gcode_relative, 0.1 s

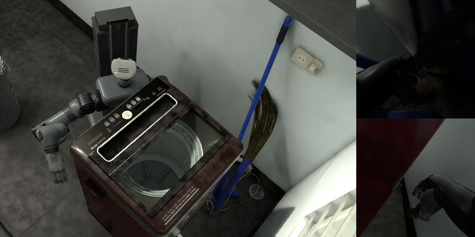R 454 -430 598, 29 1 -96, 96 -6 29, 37, tips 17 20 124, 26 73 124, 6 73 124, -15 74 121. L 695 356 65, 57 0 -82, -82 0 -57, 40, tips 17 -7 123, 27 -85 125, 6 -44 75, -13 -40 67. Base. Camera 1129 -343 2262, -42 29 -86, 36 92 14

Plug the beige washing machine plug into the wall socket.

T1 G91 G1 X0.0 Y0.0 Z0.0 A0.0 B0.0 C0.0 S36.2
T2 G91 G1 X2.6 Y-1.5 Z-4.0 A0.0 B0.0 C0.0 S40.6
